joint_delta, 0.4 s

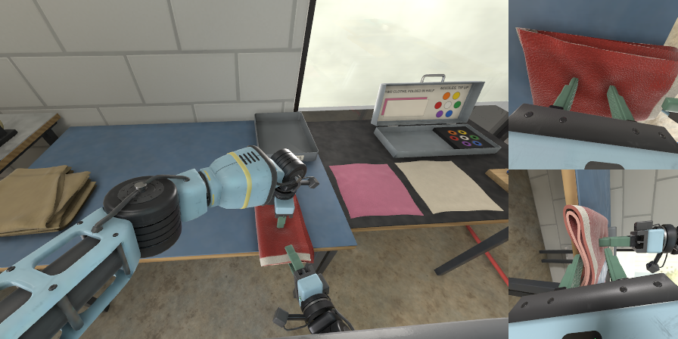R joints -10 8 -23 122 -42 -19 122, 381 -120 824, 95 20 -24, 21 15 97, 40. L joints 93 -13 -96 49 -101 78 -30, 506 -109 827, 0 0 -100, -100 6 0, 53. Torso joints 460. Base. Head -4 45. Camera 161 -6 1380, 71 -5 -71, -7 -100 0

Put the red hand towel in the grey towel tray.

R500500500500501500500500 L498494501481502499487501 B500500500
